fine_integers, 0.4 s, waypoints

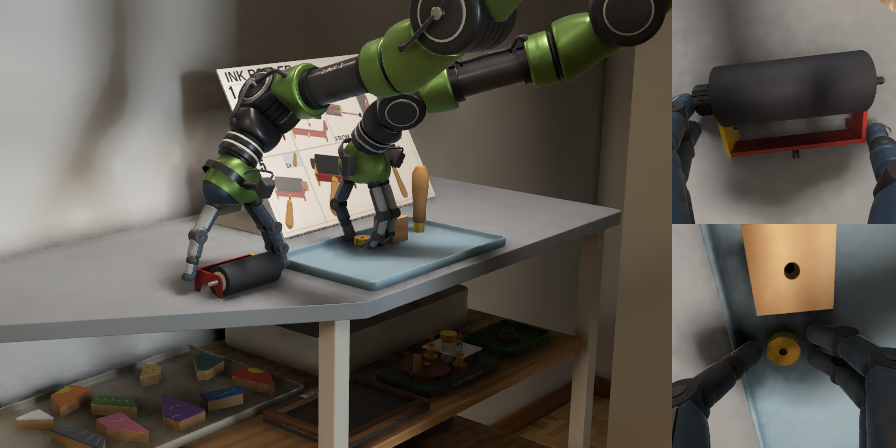R 612 58 23, 0 0 -100, -100 1 0, 35, tips 0 -26 145, 12 26 147, -12 26 147. L 624 322 30, -8 4 -100, 20 98 3, 126, tips 0 75 145, 12 -74 146, -12 -74 147. Base. Camera -484 1368 473, 64 -73 -25, -75 -66 1
61177,5763,2317,22135,-22277,6,3474,0,-2605,14528,1151,2595,14665,-1152,2562,14662,62430,32188,3011,-3023,-30438,-525,12610,0,7521,14525,1152,-7389,14640,-1152,-7406,14664,0,0,0

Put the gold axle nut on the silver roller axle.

61208,5793,2307,22137,-22271,-1,1949,0,-1851,14529,1152,1735,14666,-1151,1700,14663,62436,32184,3015,-3017,-30440,-523,12351,0,7275,14520,1152,-7028,14681,-1152,-6553,14642,7,6,1
